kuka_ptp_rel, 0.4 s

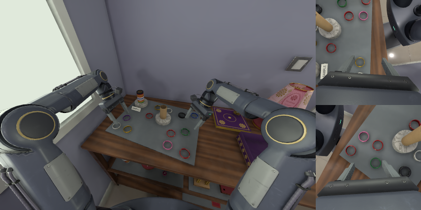R joints -8 25 -7 77 5 85 72, 479 -176 150, -14 36 -92, 93 36 0, 83. L joints -6 23 -9 72 4 95 66, 469 218 188, -15 -36 -92, -92 39 0, 82. Torso joints 371. Base. Camera 59 3 598, 78 3 -62, 3 -100 0

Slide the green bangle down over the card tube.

R: PTP_REL {A1 3.63, A2 -2.91, A3 -2.80, A4 12.80, A5 12.40, A6 -19.48, A7 12.29}
R: GRIP(74.1)
L: PTP_REL {A1 6.09, A2 -1.20, A3 -3.45, A4 13.22, A5 13.57, A6 -20.08, A7 10.21}
L: GRIP(74.0)
